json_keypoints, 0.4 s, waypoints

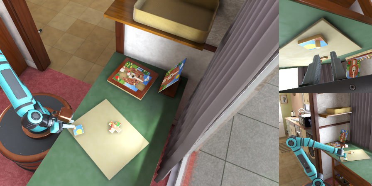R 417 -129 64, 70 29 -65, -38 92 0, 22. Camera 782 -594 1239, 0 54 -84, 99 13 8
{"arm": {"points": [332.1, -163.9, 141.5, 424.6, -148.1, 63.9, 408.7, -109.7, 63.9]}}

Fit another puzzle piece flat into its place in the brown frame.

{"arm": {"points": [330.0, -173.9, 135.4, 422.5, -162.0, 57.1, 408.1, -123.0, 57.1]}}
